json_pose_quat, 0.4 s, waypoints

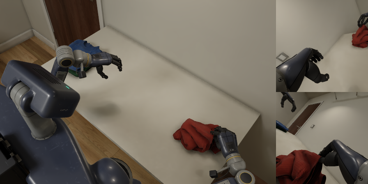R 596 -286 931, 44 65 -62, 35 51 78, 0, tips 16 39 126, 22 52 126, 5 52 126, -13 47 122, -27 49 109. L 449 205 1069, 35 -15 -92, -85 36 -38, 58, tips 15 -11 124, 21 -83 125, 4 -83 125, -13 -83 122, -27 -86 109. Base. Camera -44 -444 1897, 46 45 -77, 70 -71 0
{"right": {"position": [0.596, -0.286, 0.931], "rotation": [0.128, 0.268, 0.859, 0.416], "gripper": 0.000, "thumb": [0.016, 0.039, 0.126], "index": [0.022, 0.052, 0.126], "middle": [0.005, 0.052, 0.126], "ring": [-0.013, 0.047, 0.122], "little": [-0.027, 0.049, 0.109]}, "left": {"position": [0.449, 0.205, 1.069], "rotation": [0.106, -0.542, 0.818, -0.163], "gripper": 0.058, "thumb": [0.015, -0.011, 0.124], "index": [0.021, -0.083, 0.125], "middle": [0.004, -0.083, 0.125], "ring": [-0.013, -0.083, 0.122], "little": [-0.027, -0.086, 0.109]}, "base": [0.000, 0.000, 0.000]}

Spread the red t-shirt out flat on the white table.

{"right": {"position": [0.593, -0.271, 0.977], "rotation": [0.129, 0.270, 0.859, 0.415], "thumb": [0.020, 0.080, 0.105], "index": [0.018, 0.029, 0.115], "middle": [0.005, 0.041, 0.120], "little": [-0.027, 0.050, 0.109]}, "left": {"position": [0.446, 0.216, 1.076], "rotation": [0.117, -0.500, 0.835, -0.200], "ring": [-0.013, -0.084, 0.122], "little": [-0.027, -0.085, 0.109]}}
